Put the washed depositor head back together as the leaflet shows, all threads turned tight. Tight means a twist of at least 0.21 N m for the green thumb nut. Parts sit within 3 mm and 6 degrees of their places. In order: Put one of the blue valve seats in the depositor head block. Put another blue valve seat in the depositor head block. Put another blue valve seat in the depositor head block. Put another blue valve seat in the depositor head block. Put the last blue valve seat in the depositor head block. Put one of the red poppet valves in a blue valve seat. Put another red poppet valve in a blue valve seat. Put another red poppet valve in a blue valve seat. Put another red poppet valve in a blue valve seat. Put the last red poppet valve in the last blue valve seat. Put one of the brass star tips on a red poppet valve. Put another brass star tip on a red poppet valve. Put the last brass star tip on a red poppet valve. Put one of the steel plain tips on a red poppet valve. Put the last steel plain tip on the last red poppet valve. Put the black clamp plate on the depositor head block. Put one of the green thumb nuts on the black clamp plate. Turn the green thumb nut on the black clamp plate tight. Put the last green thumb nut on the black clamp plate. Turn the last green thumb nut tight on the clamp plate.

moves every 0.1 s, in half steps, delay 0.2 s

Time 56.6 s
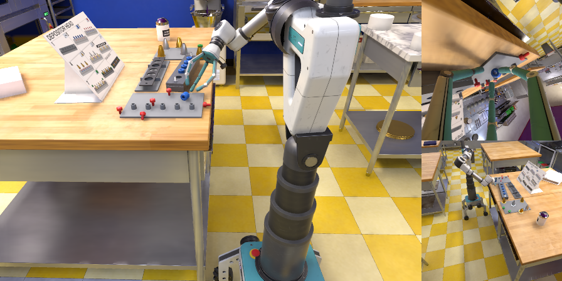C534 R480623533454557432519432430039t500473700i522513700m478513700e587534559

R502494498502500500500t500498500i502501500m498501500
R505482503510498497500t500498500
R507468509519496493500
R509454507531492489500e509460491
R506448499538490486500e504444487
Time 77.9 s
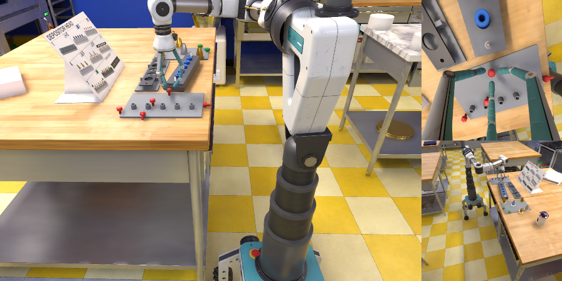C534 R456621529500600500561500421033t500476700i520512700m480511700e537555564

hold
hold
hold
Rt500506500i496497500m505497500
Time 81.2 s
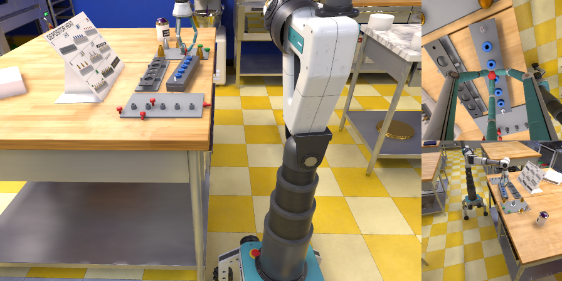C534 R469605600501600499561499421016t500486699i513508699m488508699e552528564

R513532545
hold
R505508505
hold
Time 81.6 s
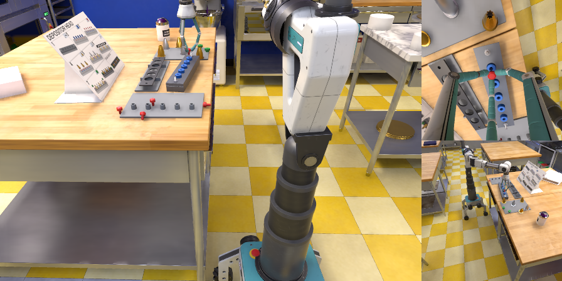C534 R472610613501600499561499421016t500486699i513508699m488507699e549533565

hold
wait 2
R503508495m514492495
R503522493
R503532493
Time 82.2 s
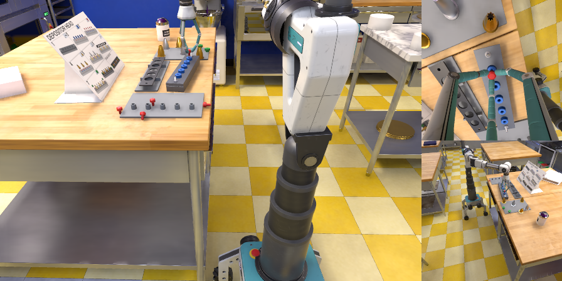C534 R472611614501600500561499421016t500486699i513508699m488507699e548534565

R503534495t500508498i490493496m510493496
R503522495t500503499i497498499m504498499
R504512497t500499500i501500500m499500500
Rt500499500i501501500m499501500
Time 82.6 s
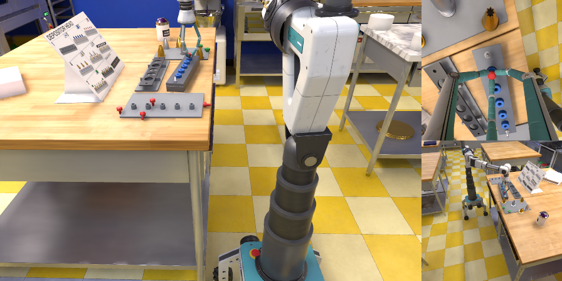C534 R472616613501600500561499421016t500486699i513507699m488507699e548535565

Rt500498500i501501500m498501500
Rt500498500i502501500
Rt500495500i504503500m495503500
Rt500494500i505503500m495503500
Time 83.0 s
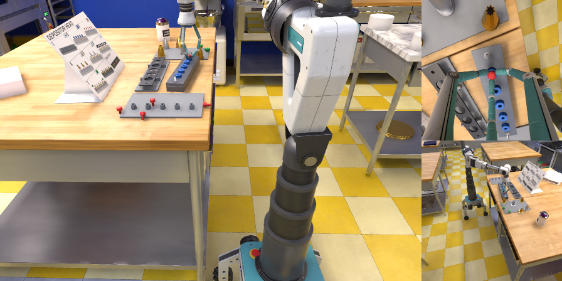C534 R472617614501600500561499421021t500483699i515509699m485509700e548535565

hold
Rm498501500
Rt500499500
hold
hold
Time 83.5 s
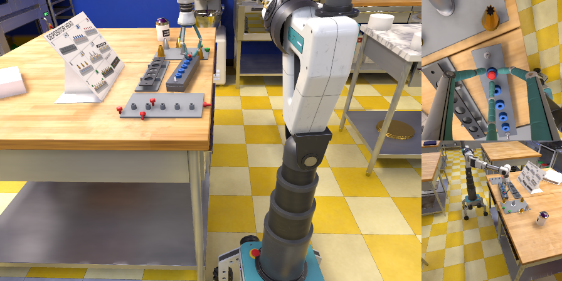C534 R472617614501600500561499421034t500477699i520512700m480512700e548535565

R503476495
R503456492
R498440474500496502500
R493440451500492502500
R483452414500484500500e514484498
R475466382500480500500e516484498
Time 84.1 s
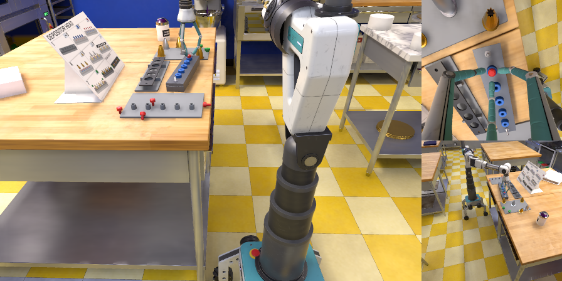C534 R472613613501600500561500421034t500477699i520512700m480512700e549534565

R468480363500474500500e510492499
R466488355500472500500e502498500
R466492351498470500500e492508501
R466496349498470500500e488524504
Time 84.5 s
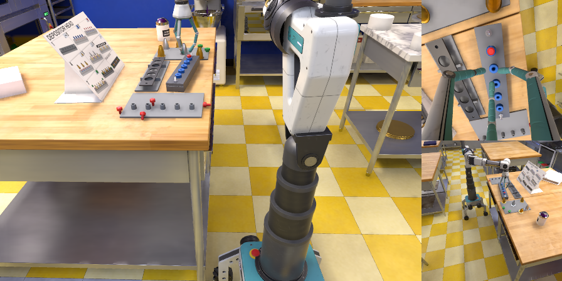C534 R468607598500600501568500427034t500477699i520512700m480512700e552529564

R466498349498468500500e479538505
R466496351498468500500e466550505
R466496351498468500500e456570504
R464496352500468500500
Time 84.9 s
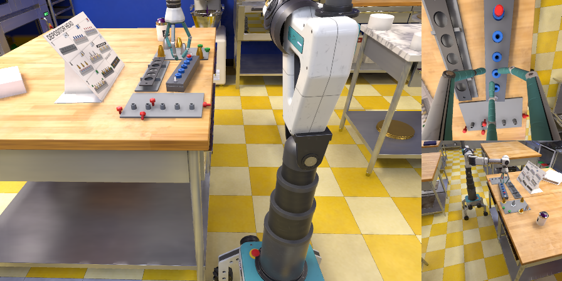C534 R461606575500600501579500439034t500477699i520512700m480512700e551531565

R464498352500466500500
R464496350500466500500
R464496352500468500500
R464496352500470500500e402592468
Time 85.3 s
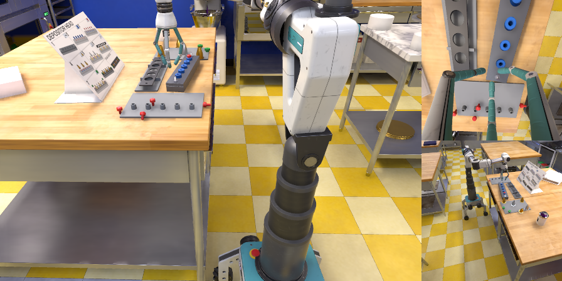C534 R455606552500600501589500455034t500477699i520512700m480512700e543544565

R464502352500470500500e404556466
R464508354500470500500e408526465
R468526365500474500500e423514469
R473544383498476500500e437514471
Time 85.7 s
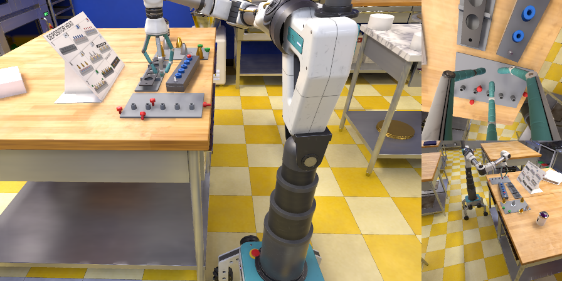C534 R449606529500600501596500470034t500477699i520512700m480512700e527561561

R484556417498482500500
R491556451498488500500
R499540478
R501522490
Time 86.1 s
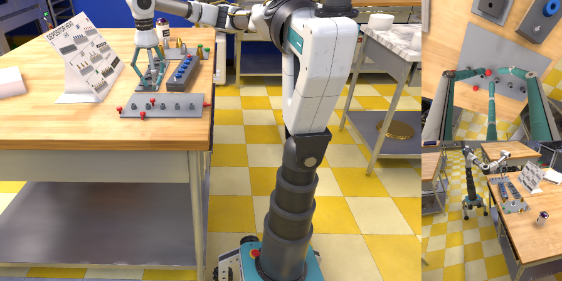C534 R444612509500600501599500484034t500477699i520512700m480512700e515564556

hold
hold
hold
hold
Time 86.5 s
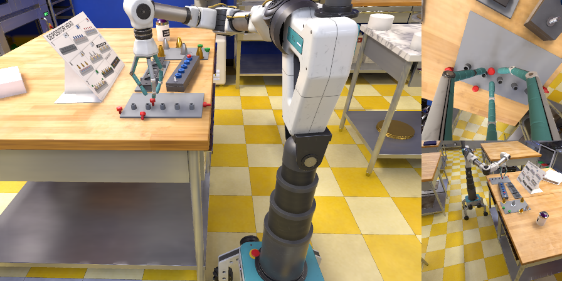C534 R443618507501600500599500486034t500477699i520512700m480512700e514565555

R502510498
R502524498
R502532498
R502532500
R502522498
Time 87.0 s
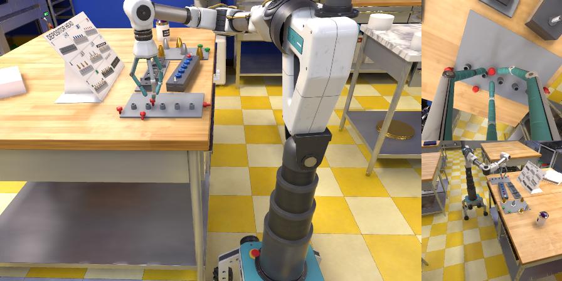C534 R443619507500600500599500486034t500477699i520512700m480512700e514566555

hold
hold
hold
hold
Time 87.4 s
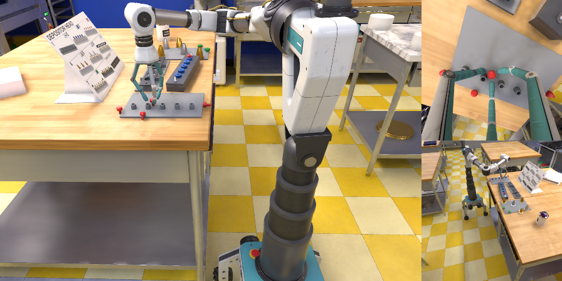C534 R443624507500600500599500486034t500477699i520512700m480512700e515567555

Rt500503500i498498500m503498500
Rt500505500i496497500m505497500
Rt500505500i496497500m505497500
Rt500505500i496498500m505497500
Rt500505500i496498500m505497500
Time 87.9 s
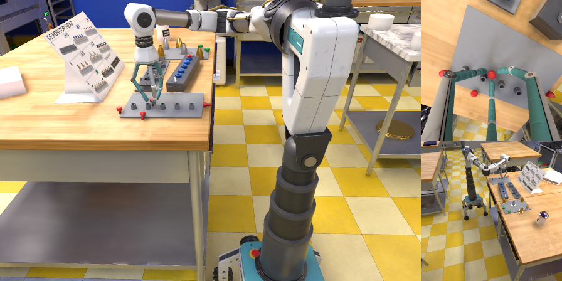C534 R443624507500600500599500486028t500480699i518510700m482510700e515567555

Rt500505500i496498500m505497500
Rt500501500i499500500m502499500
Rt500504498i494496497m507496497
Rt500508497i489493496m512493495
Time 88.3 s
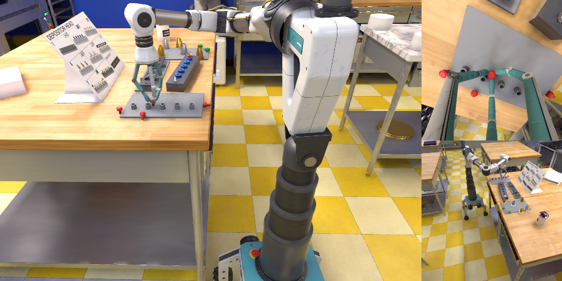C534 R443624507500600500599500486018t500485700i514508700m487508700e515567555

Rt500511496i486492494m515491493
R502494500m514491494
R502478500i486493495
R502456500
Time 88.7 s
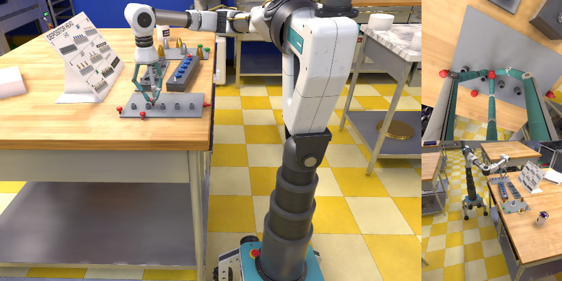C534 R443624507500600500599500486016t500485699i514507699m489507699e515567555

R505430509
R509412523
R521410558
R528420591
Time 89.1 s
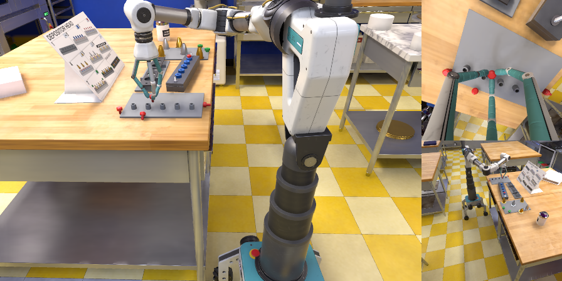C534 R443619507500600500599500486016t500486699i513507699m489507699e515566555

R536444618
R540464632
R543482637
R543490641
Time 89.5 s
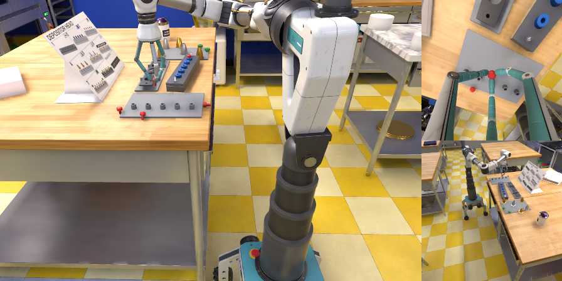C534 R446607519500600500599500486016t500486699i513507699m489507699e521559559

R543494643
R541496643
R541496642
R541496642
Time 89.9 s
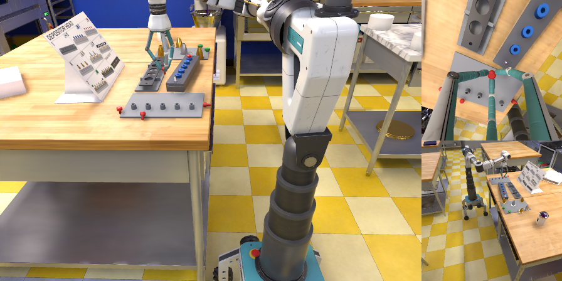C534 R453605541500600500599500486016t500486699i513507699m489507699e537548564

R543496641
R543498643502500502500
R543498643
R543500641
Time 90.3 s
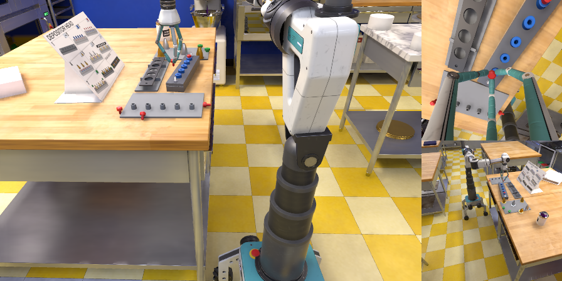C534 R459605564501600500599499486016t500486699i513507699m489507699e548539565

R540506636
R536514622
R528524593
R521532562i487492495m513491495
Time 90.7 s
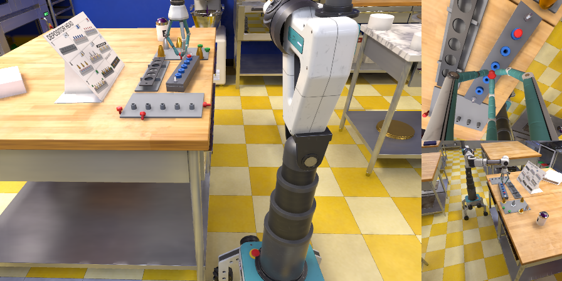C534 R466605586500600500599500486016t500486699i513507699m489507699e554534565

R513526530
hold
hold
hold
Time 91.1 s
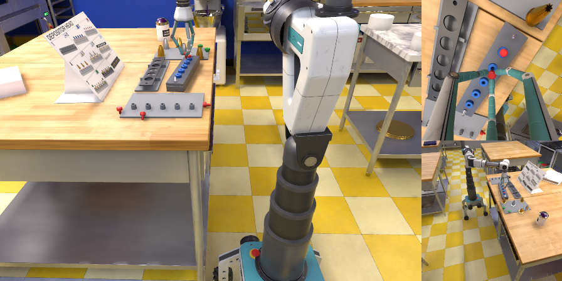C534 R470610599500600500599500486016t500486699i513507699m489507699e554534565

hold
R501510496
R503522495
R503534495
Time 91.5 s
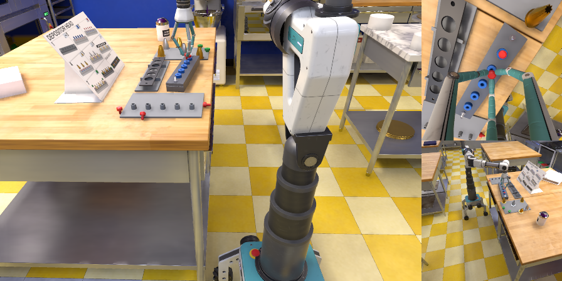C534 R470611600500600500599500486016t500486699i513507699m489507700e554534565

R503534495t500508498i490494497m510493496
R502524498500500500500t500503499i497498499m503498499
Rt500499500i501500500m499500500
Rt500499500i501501500m499501500
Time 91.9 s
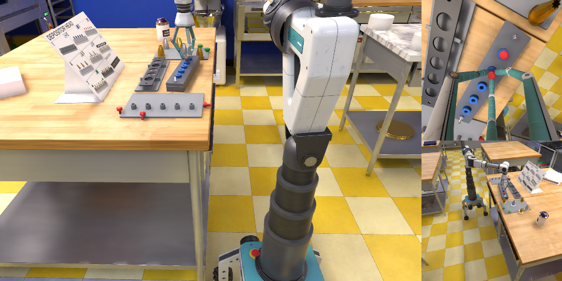C534 R470616599500600500599500486016t500485699i514507699m488507700e554534565

Rt500498500i501501500m499501500
Rt500498500i502501500m498501500
Rt500495500i504503500m494503500
Rt500495500i504503500m493503500
Rt500496500i503502500
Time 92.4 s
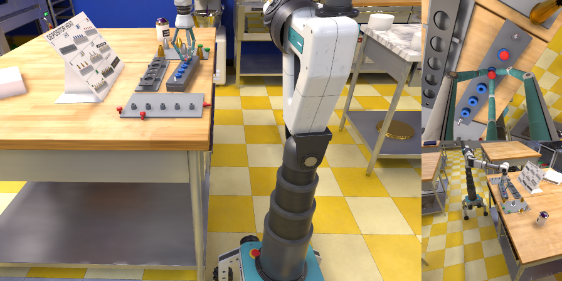C534 R470617599500600500599500486021t500483699i516509699m486509700e553534565

hold
hold
hold
R504478497
R501458494e498510500
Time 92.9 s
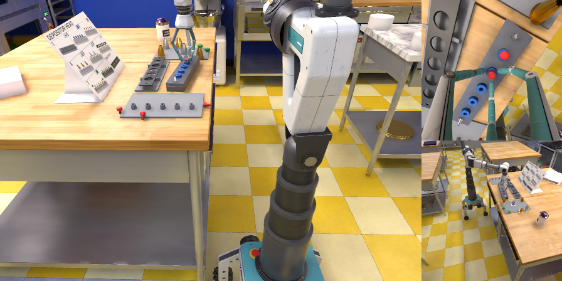C534 R470617599500600500599500486034t500477699i520512700m479512700e553534565

R493442479
R481440456
R464450422
R450464396
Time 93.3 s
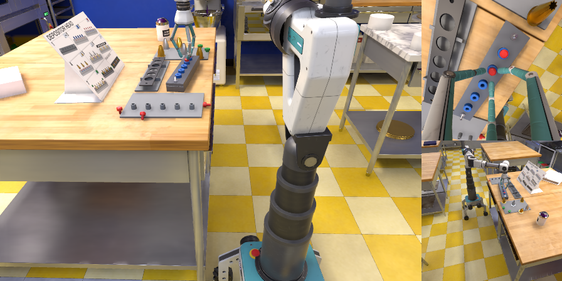C534 R469612598500600500599500486034t500477699i520512700m479512700e554534565

R439478376
R434488368
R434494366
R434496366
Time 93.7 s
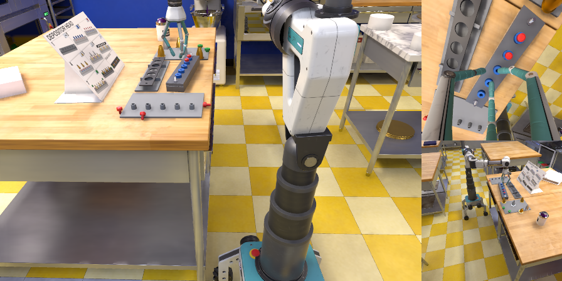C534 R461606583500600501599500487034t500477699i520512700m479512700e550537565

R433496364e420562490
R433496364e413562483
R433496364
R433496364
